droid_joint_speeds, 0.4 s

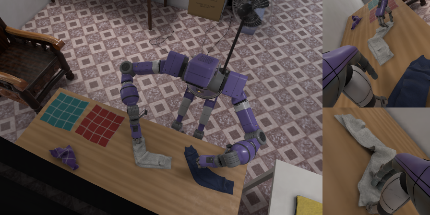R joints 78 73 -67 114 66 -42 10, 480 -254 817, 0 0 -100, 84 55 0, 31, tips 15 24 124, 24 70 125, 6 70 125, -10 40 66. L joints 81 48 -32 98 90 -89 -37, 512 194 962, 1 0 -100, -26 97 0, 24, tips 15 -19 124, 15 -74 125, 7 -43 74, -10 -40 66. Torso joints 387. Base. Camera 948 116 2184, -47 -21 -86, -43 90 1

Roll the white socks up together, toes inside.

[-0.01, -0.01, 0.00, -0.01, -0.01, 0.01, 0.00, 0.67, 0.000, 0.000, 0.000, 0.000, 0.000, 0.000, 0.000, 0.000, 0.000, 0.000, 0.000, 0.000, 0.00, 0.00, 0.00, 0.00, 0.00, 0.00, 0.00, 0.75, 0.000, 0.000, 0.000, 0.000, 0.000, 0.000, 0.000, 0.000, 0.000, 0.000, 0.000, 0.000, 0.000, 0.000, 0.000, 0.000]
